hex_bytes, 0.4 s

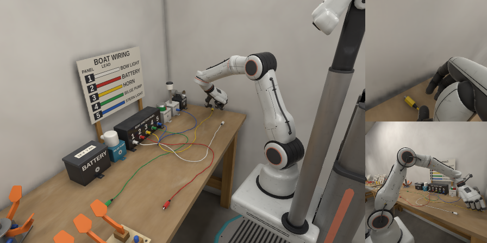R 194 599 1348, -14 92 37, 98 9 16, 16, tips 24 40 155, 24 93 157, 9 62 105, -14 57 94, -30 55 84. Base. Camera 1459, -1 46 89, 100 3 0

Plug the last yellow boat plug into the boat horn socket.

92280E9747FB7F0802E2E800800800800800800800800800800800800800800800800800800
